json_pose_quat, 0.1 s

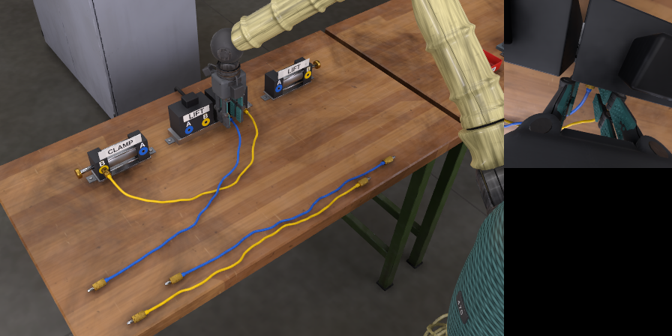R 687 -623 55, -1 1 -100, -80 -61 0, 32. Camera 617 561 1069, 0 -69 -72, -100 -1 1
{"arm": {"position": [0.687, -0.623, 0.055], "rotation": [0.002, -0.896, 0.444, 0.005], "gripper": 0.032}}

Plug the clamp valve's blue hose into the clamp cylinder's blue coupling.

{"arm": {"position": [0.687, -0.608, 0.067], "rotation": [0.003, -0.902, 0.432, 0.005], "gripper": 0.050}}
